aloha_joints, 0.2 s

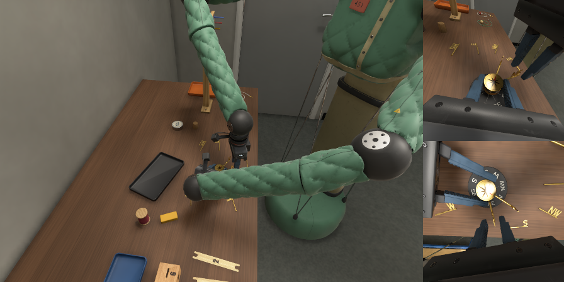R joints 88 21 -128 102 -103 53 -69, 660 -20 72, 0 0 -100, -41 -91 0, 26. L joints 67 15 -105 59 139 -83 60, 722 -45 49, -74 -46 -50, -53 85 0, 40. Torso joints 884. Camera 1082 464 804, -39 -61 -69, -85 53 0
[1.162, 0.267, -1.838, 1.023, 2.434, -1.440, 1.041, 0.36, 1.537, 0.369, -2.230, 1.788, -1.791, 0.929, -1.209, 0.24, 0.884]

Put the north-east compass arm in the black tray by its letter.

[1.162, 0.267, -1.837, 1.022, 2.434, -1.441, 1.042, 0.27, 1.513, 0.372, -2.222, 1.772, -1.806, 0.930, -1.214, 0.24, 0.884]
